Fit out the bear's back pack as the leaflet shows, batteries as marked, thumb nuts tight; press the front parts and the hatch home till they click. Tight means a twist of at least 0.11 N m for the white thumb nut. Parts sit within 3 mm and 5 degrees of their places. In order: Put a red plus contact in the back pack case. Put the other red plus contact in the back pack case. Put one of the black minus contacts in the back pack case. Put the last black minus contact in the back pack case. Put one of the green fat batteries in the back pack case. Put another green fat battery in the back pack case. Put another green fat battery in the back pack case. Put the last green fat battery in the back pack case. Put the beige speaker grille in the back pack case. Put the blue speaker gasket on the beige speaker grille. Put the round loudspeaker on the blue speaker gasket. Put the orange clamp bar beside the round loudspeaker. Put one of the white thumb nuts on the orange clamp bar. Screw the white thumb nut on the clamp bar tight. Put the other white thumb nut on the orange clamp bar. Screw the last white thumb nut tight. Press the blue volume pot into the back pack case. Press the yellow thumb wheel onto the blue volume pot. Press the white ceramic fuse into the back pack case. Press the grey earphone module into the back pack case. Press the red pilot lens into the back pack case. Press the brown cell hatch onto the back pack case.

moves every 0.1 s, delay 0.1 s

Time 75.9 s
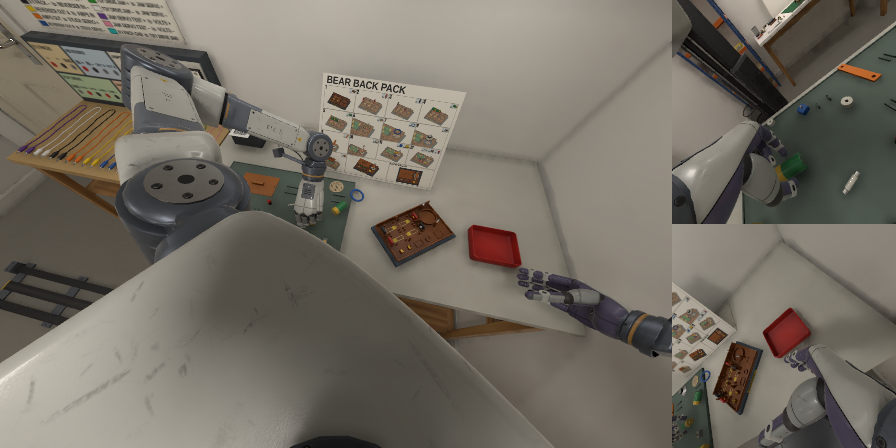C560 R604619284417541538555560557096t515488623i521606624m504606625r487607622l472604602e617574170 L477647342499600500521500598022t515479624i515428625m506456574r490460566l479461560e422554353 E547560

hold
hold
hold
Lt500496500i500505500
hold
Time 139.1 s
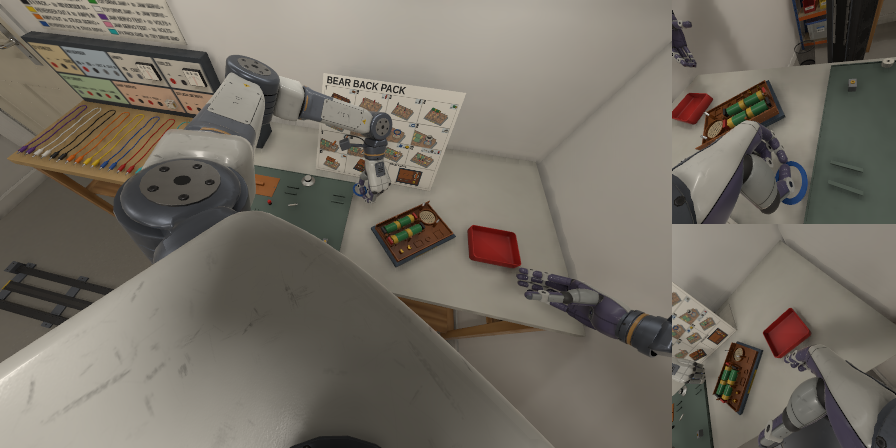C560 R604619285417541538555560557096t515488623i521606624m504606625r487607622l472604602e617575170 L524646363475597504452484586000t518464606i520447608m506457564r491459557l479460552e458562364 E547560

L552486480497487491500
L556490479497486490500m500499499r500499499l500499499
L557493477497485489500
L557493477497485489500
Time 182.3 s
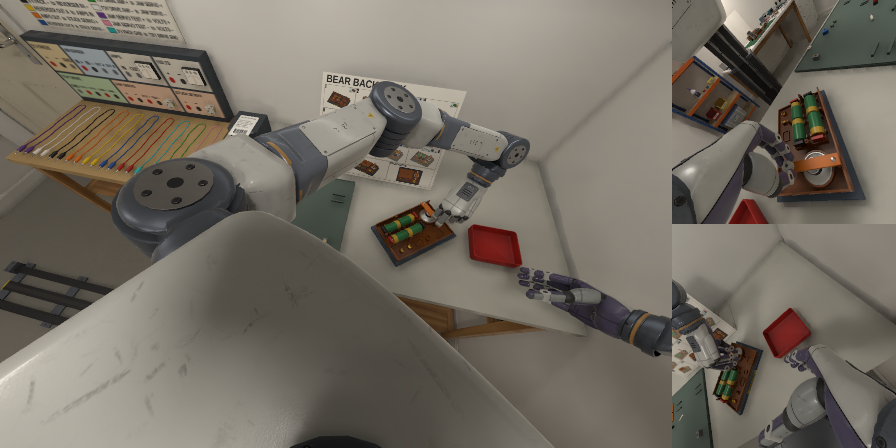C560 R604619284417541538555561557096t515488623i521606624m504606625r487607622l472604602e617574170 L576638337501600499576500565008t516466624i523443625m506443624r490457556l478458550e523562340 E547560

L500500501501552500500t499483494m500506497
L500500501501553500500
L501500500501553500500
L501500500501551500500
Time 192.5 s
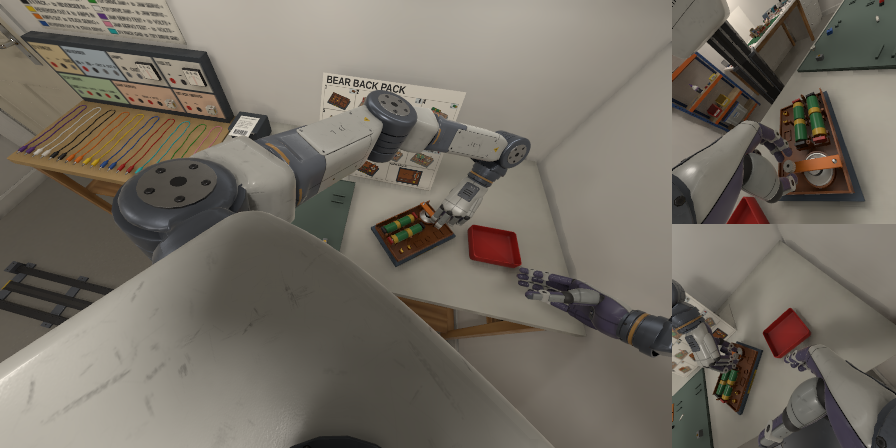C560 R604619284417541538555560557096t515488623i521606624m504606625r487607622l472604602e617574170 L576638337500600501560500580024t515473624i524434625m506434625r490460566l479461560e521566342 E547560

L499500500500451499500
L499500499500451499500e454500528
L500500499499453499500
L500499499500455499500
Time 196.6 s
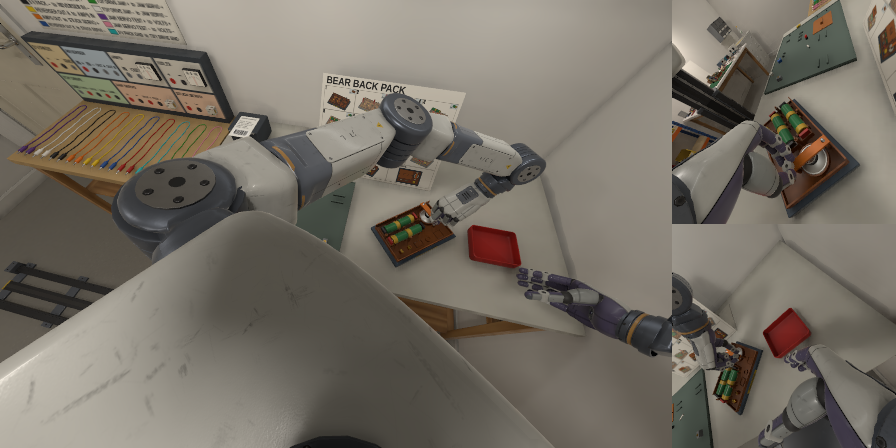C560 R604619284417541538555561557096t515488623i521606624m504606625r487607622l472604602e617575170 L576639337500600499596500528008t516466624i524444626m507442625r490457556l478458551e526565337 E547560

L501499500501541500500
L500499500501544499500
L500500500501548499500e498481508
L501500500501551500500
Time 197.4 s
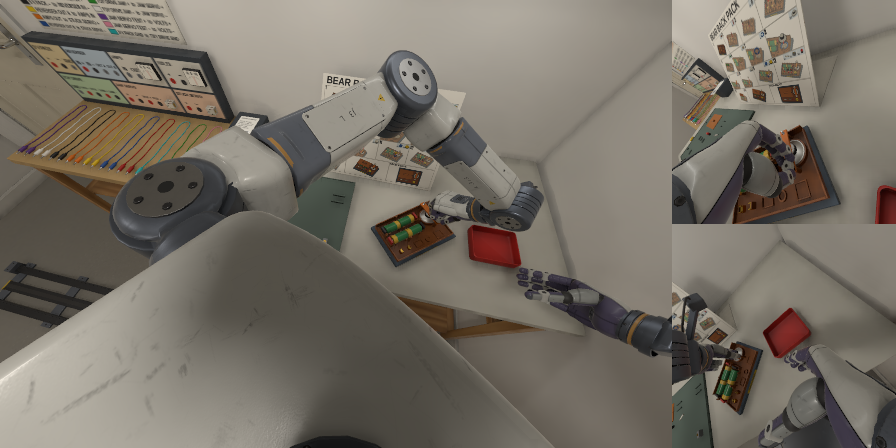C560 R604619284417541538555560557096t515488623i521606624m504606625r487607622l472604602e617575170 L577639337500600500551500414008t515466624i524444626m507442625r490457556l478458551e524552342 E547560

L500499500500535500500e480499517
L500499500500521500500
hold
Lt500484494m499509495
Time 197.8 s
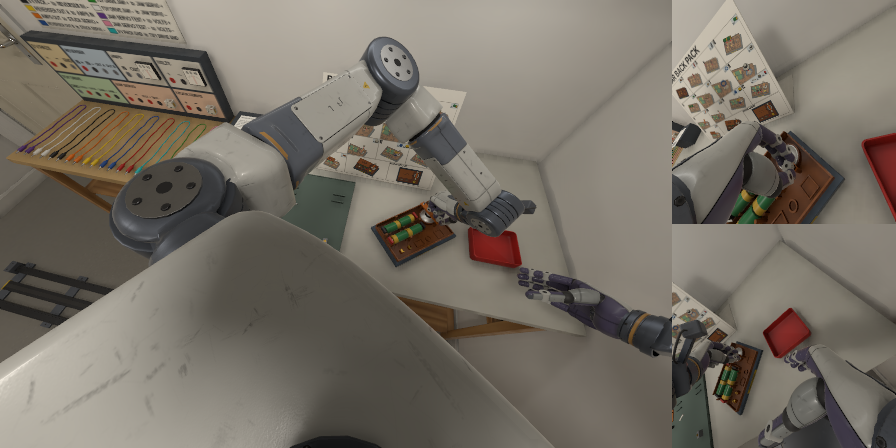C560 R604619284417541538555561557096t515488623i521606624m504606625r487607622l472604602e618574170 L577638337500600500512500401008t515466624i524444625m507442625r490457556l478458551e518550347 E547560

hold
hold
L500498500500498499500t500492498i499504499m500504499
L500497500500496499500t500499500i500499500m500500501
L500497500500492500500t500502500i500498500m500498500
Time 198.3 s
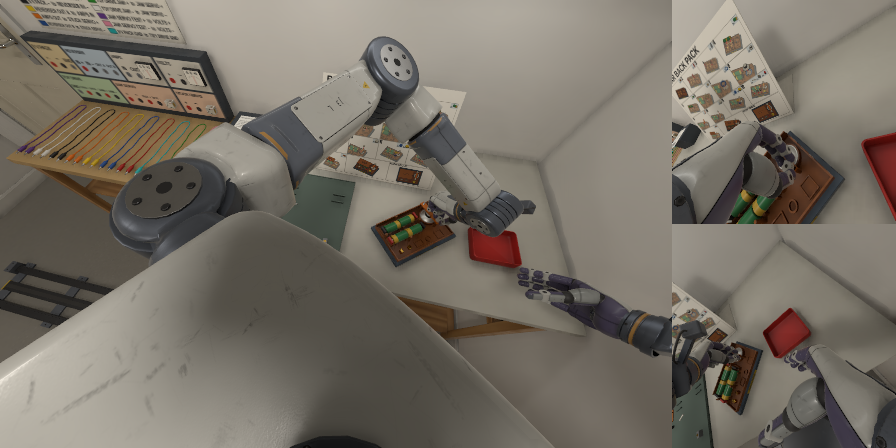C560 R604619284417541538555561557096t515488623i521606624m504606625r487607622l472604602e617574170 L577638337500600500513500401009t515466624i524444626m506442625r490457556l478458551e517550348 E547560

L500498500500487500500t500503500i500496500m500496500
L500499500499475500500t500506499i500490499m500493499r500501502l500501501
L500501500499463500500t500506500i500491500r500500504l501502505
L500501500500458500500t500502500i499495500r500501505l501501504
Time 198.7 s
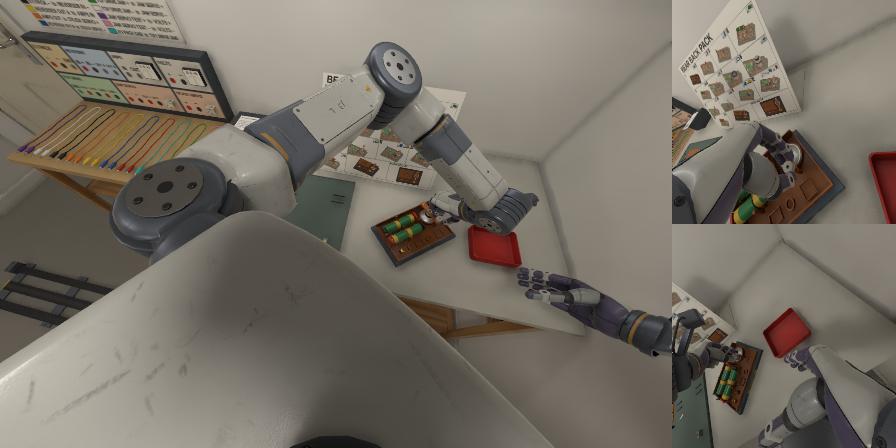C560 R604619285417541538555560557096t515488623i521606624m504606625r487607622l472604602e618574170 L577637337501600500534500406018t515471624i524439625m506437625r490457556l478459551e519552346 E547560

L500501500500458501500r500503505l501502504
L500500500500460501500r500503504l500501504
L500500500500463500500r500502503l500500504
L499500500500467500500r500500502
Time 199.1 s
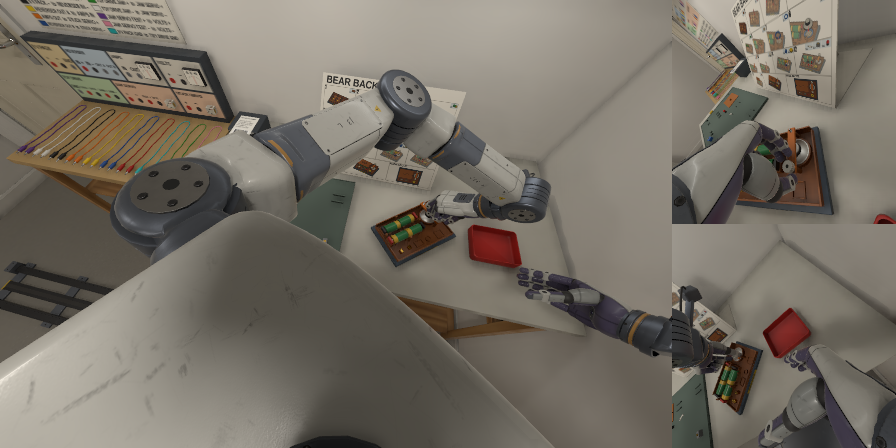C560 R604619284417541538555561557096t515488623i521606624m504606625r487607622l472604602e617574170 L577638337500600500580500440024t515473624i524434625m506433625r490460563l479461557e524559340 E547560

L499500500500473500500r500500502
L500500500500483500500
Lr500499501
L500500500
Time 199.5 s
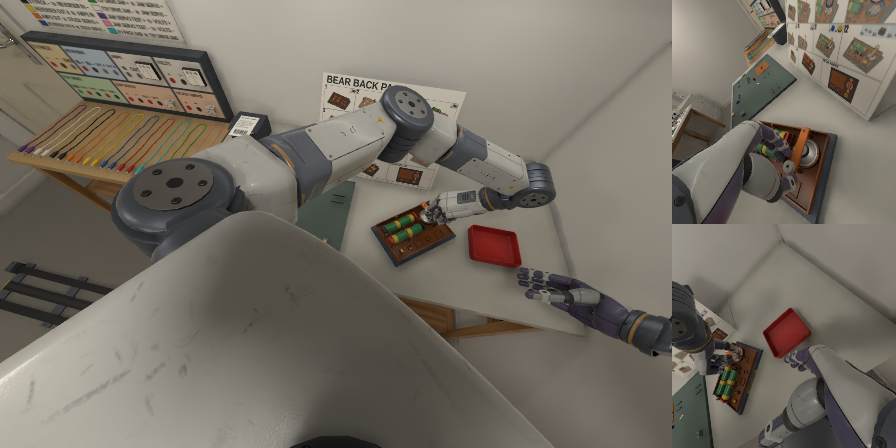C560 R604619284417541538555560557096t515488623i521606624m504606625r487607622l472604602e617574170 L577638337500600500597500475024t515473624i524434625m506433625r490460565l478461559e526562338 E547560

hold
hold
hold
Le502494499
hold
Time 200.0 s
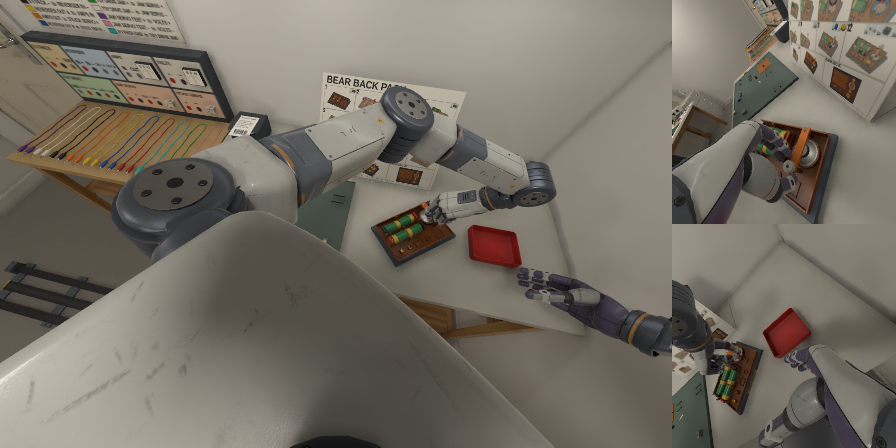C560 R604619284417541538555560557096t515488623i521606624m504606625r487607622l472604602e617574170 L577638337500600500597500476024t515473624i524434625m506433625r490459566l478460559e526562338 E547560

hold
hold
hold
L500495500
L500489500
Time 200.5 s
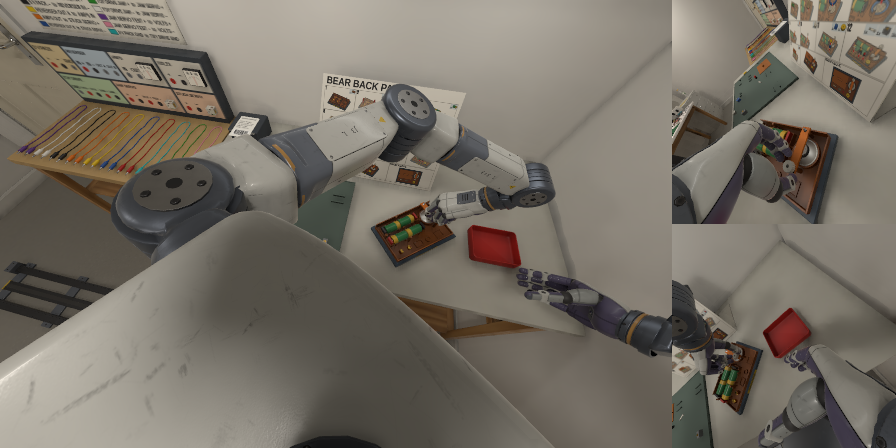C560 R604620284417541538555561557096t515488623i521606624m504606625r487607622l472604602e617575170 L577638337500600500597500476024t515473624i524434625m506433625r490459566l478460559e527561338 E547560

L500481500
L500476500
L500476500e500479504
L500480500e501477502
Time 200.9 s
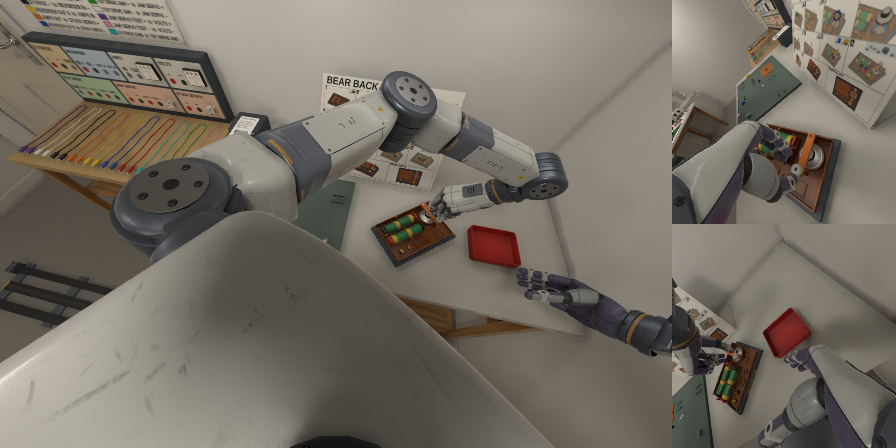C560 R604619284417541538555560557096t515488623i521606624m504606625r487607622l472604602e617575170 L577630337500600500597500476024t515473624i524434625m506433625r490459566l478460559e526557339 E547560

L500487500
L500495500
hold
hold
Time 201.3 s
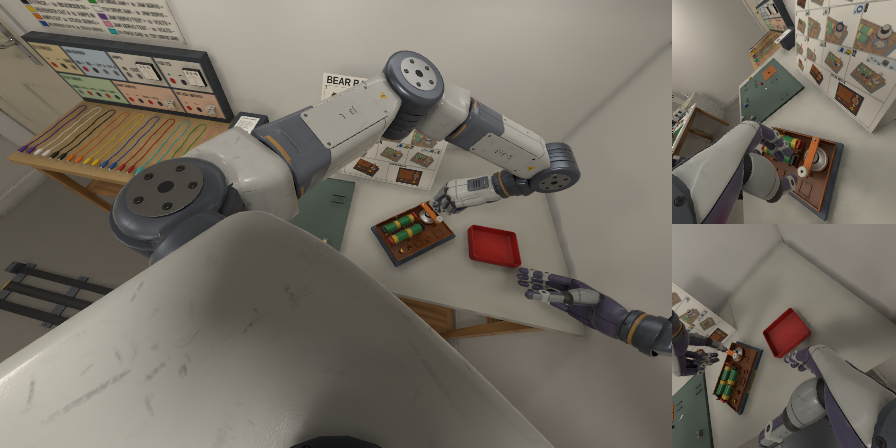C560 R604619285417541538555560557096t515488623i521606624m504606625r487607622l472604602e617575170 L577625337500600500597500476024t515473624i524434625m506433625r490459566l478460559e526551340 E547560

hold
L500497500
L500494500
L500491500
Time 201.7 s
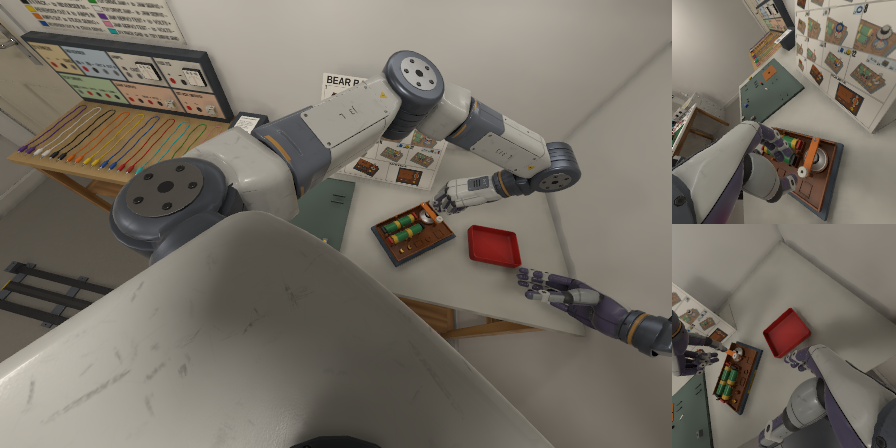C560 R604619284417541538555560557096t515488623i521606624m504606625r487607622l472604602e617575170 L577625337500600500597500476024t515473624i524434625m506433625r490459566l478460559e526551340 E547560

L500491500
L500493500
hold
hold
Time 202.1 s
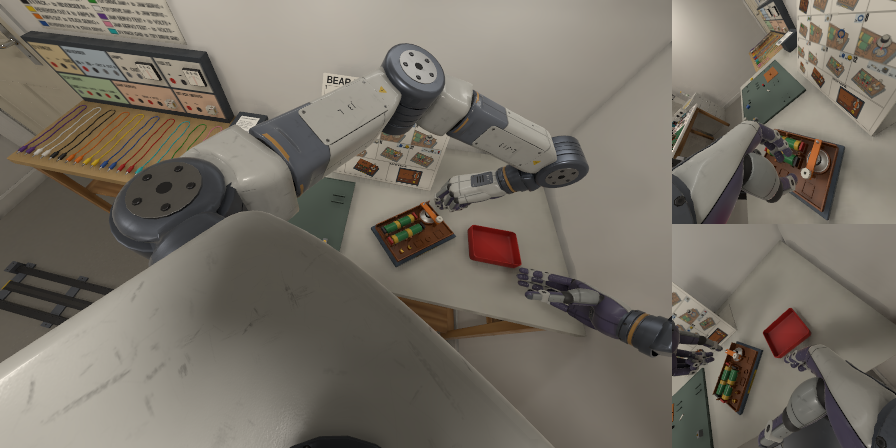C560 R604619284417541538555560557096t515488623i521606624m504606625r487607622l472604602e617575170 L577622337500600500597500476024t515473624i523434625m506433625r490459566l478460559e526549341 E547560

hold
B500500496
B500500486
R500500499 L500500499 B500500470
B500500455
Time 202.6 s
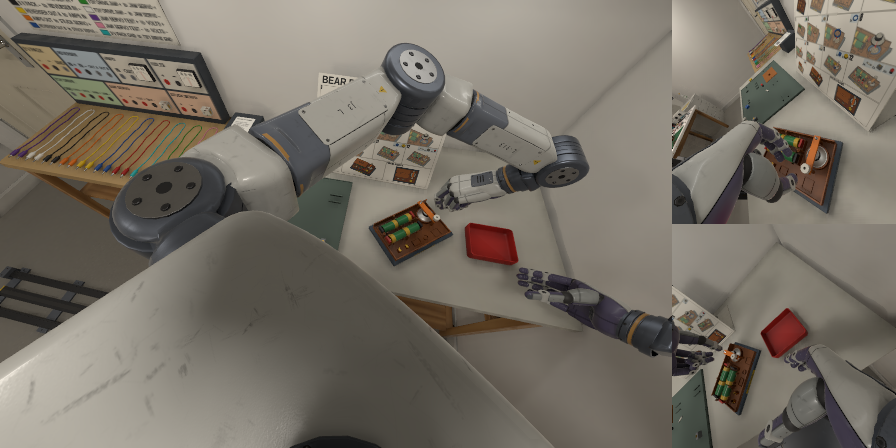C560 R604619284417541538555561557096t515488623i521606624m504606625r487607622l472604602e618575171 L577622337500600500597500476024t515473624i524434625m506433625r490459566l478460559e524549341 E547560

L501500498 B500500444
B500500435
B500500430
B500500431
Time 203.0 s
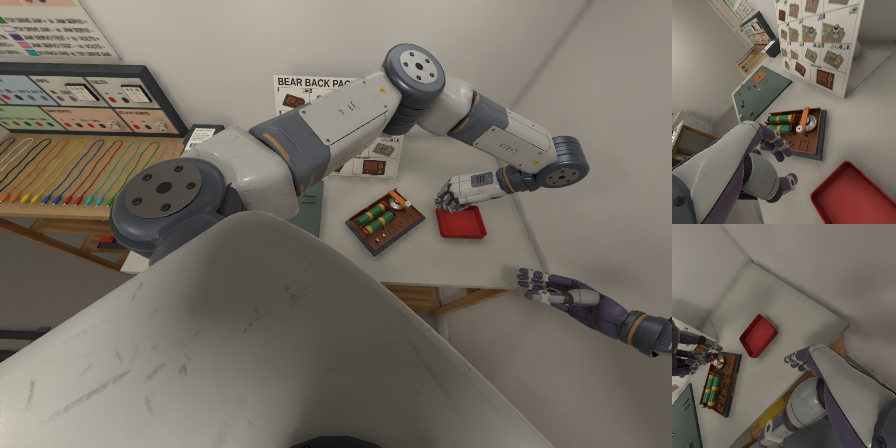C560 R604619284417541538556560557096t515488623i521606624m504606625r487607622l472604602e619574173 L577622337500600500597500476024t515473624i524434625m506433625r490459566l478460559e522549341 E547560

B500500434
B500500440
B500500451
B500500464
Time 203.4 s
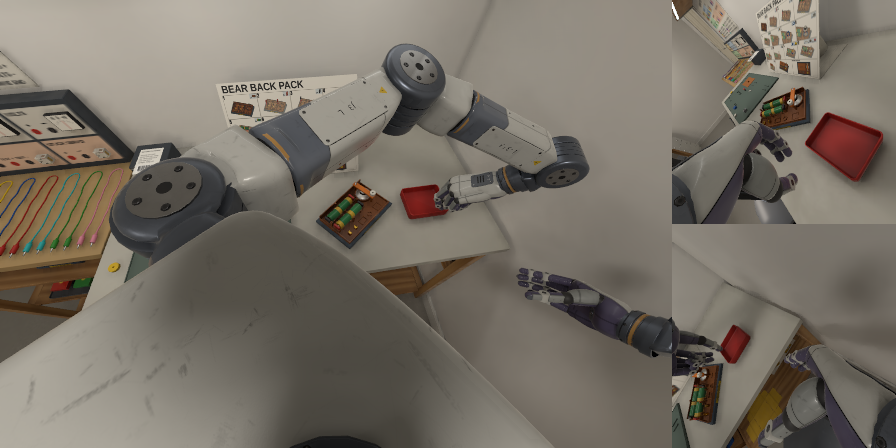C560 R604619284417541538556560557096t515488623i521606624m504606625r487607622l472604602e618574173 L576622337500600500597500476024t515473624i523434625m506433625r490459566l478460559e523549341 E547560

B500500479
hold
hold
hold
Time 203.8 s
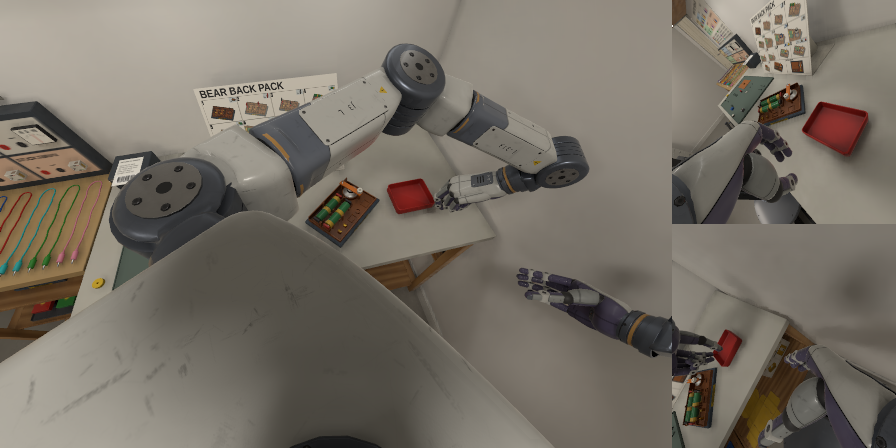C560 R604619284417541538555560557096t515488623i521606624m504606625r487607622l472604602e617575170 L576622337500600500597500476024t515473624i523434625m506433625r490459566l478460559e526549341 E547560

hold
hold
L500494500
L500488500e500488501
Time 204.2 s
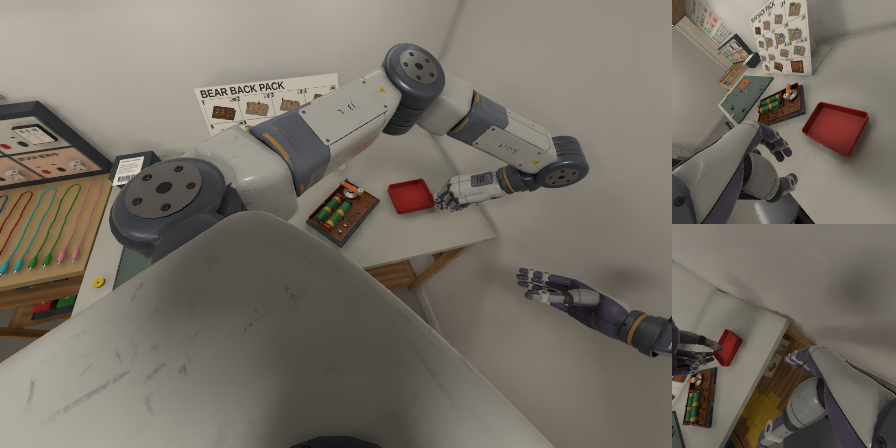C560 R604619284417541538555560557096t515488623i521606624m504606625r487607622l472604602e617575170 L577622337500600500597500476024t515473624i523434625m506433625r490459566l478460559e525549341 E547560

L500482500e501480499
L500481499
L500487500
L500495500
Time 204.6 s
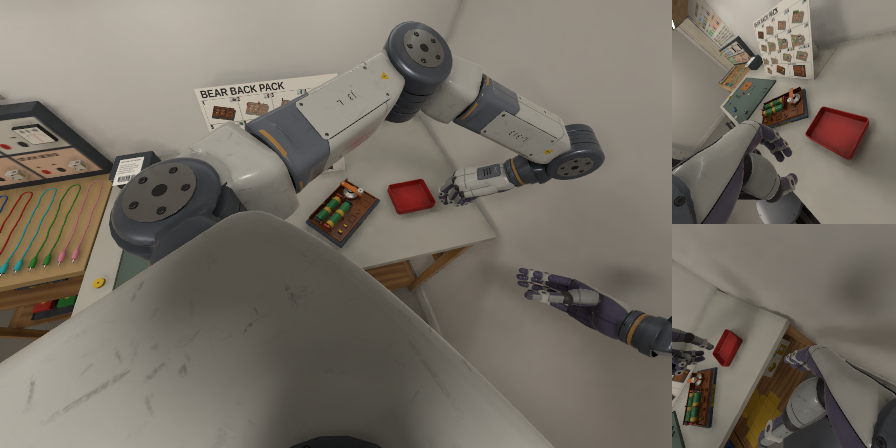C560 R604619284417541538555560557096t515488623i521606624m504606625r487607622l472604602e617575170 L577615337500600500597500476024t515473624i523434625m506433625r490459566l478460559e526543341 E547560

hold
hold
L500500501
R497500502
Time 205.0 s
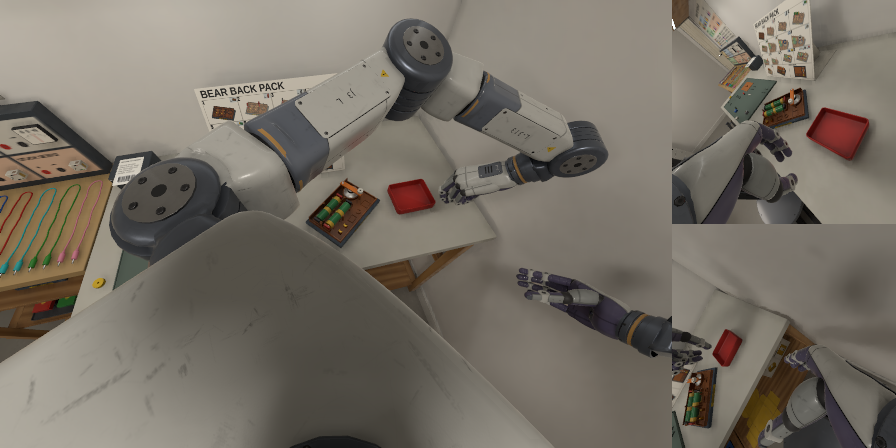C560 R604619284417541538555561557096t515488623i521606624m504606625r487607622l472604602e617575170 L577614337500600500597500476024t515473624i523434625m506433625r490459566l478460559e525542341 E547560

R491500505
R482500509500499500500
R474500513500498500500
R465500519500497500500
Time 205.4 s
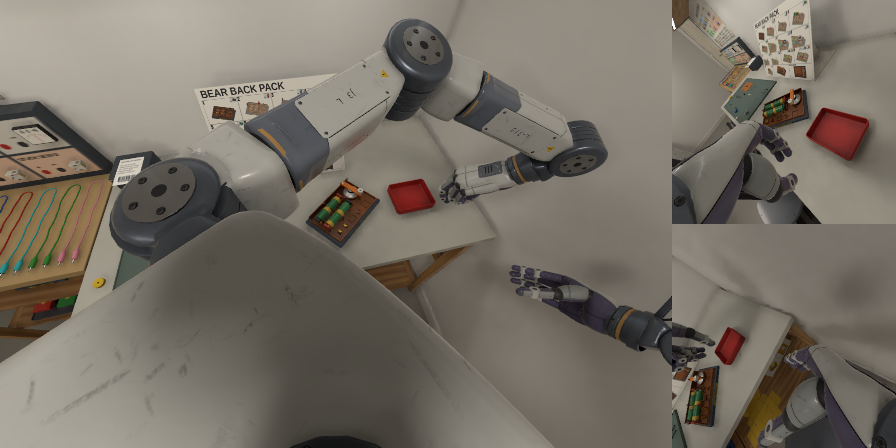C560 R599619287416541537555561558096t515488623i521606624m504606625r487607622l472604602e618575171 L577614337500600500597500476024t515473624i523434625m506433625r490459566l478460559e525542341 E547560

R455499523500497500500
R448500527500497500500
R446500528500497500500
R447500527500497500500
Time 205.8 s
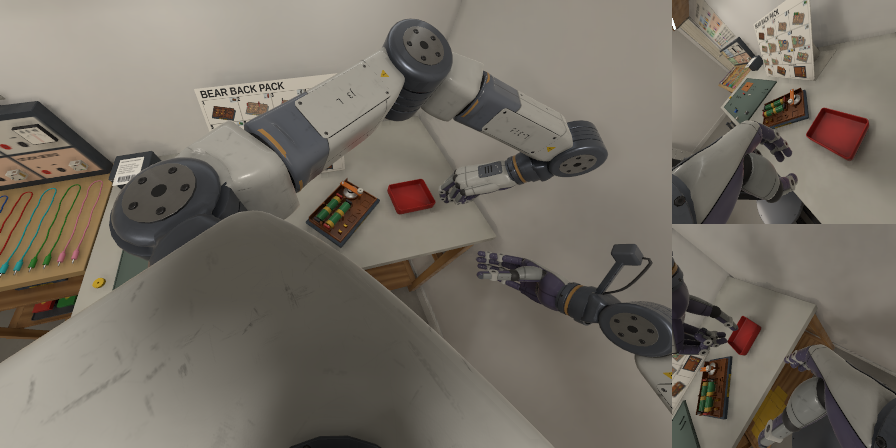C560 R580619296415541533552561560096t515488623i521606624m504606625r487607622l472604602e618580181 L577614337500600500597500476024t515473624i523434625m506433625r490459566l478460559e525542341 E547560

R450500525500497500500
R457500522500497500500
R467499517
R477500511500499500500
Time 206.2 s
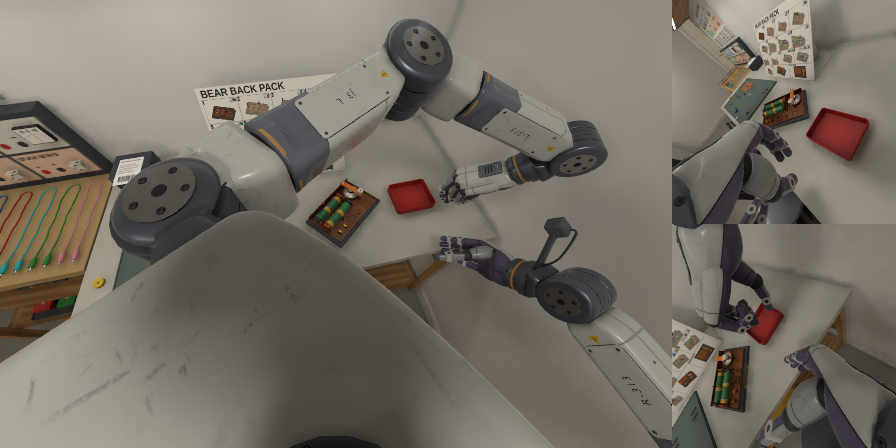C560 R561619306414541530550561562096t515488623i521606624m504606625r487607622l472604602e617587195 L577614337500600500597500476024t515473624i523434625m506433625r490459566l478460559e525542341 E547560

R486501507
R493500504
R497500502
hold
